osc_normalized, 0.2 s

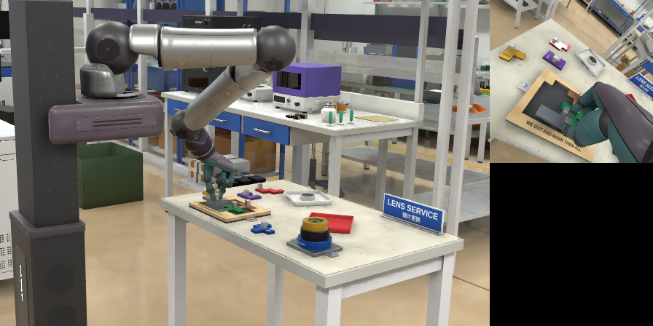R 403 125 53, 0 7 -100, 100 4 1, 2, tips 15 34 124, 16 56 126, 7 45 63, -10 42 56, -22 41 51. Base. Camera -517 -1449 544, 53 82 -22, 84 -53 2

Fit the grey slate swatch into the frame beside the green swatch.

[-0.004, -0.002, -0.013, 0.000, 0.000, 0.000, 1.00, 0.000, 0.000, 0.000, 0.000, 0.000, 0.000, 0.000, 0.000, 0.000, 0.000, 0.000, 0.000, 0.000, 0.000, 0.000, 0.000, 0.000, 0.000]
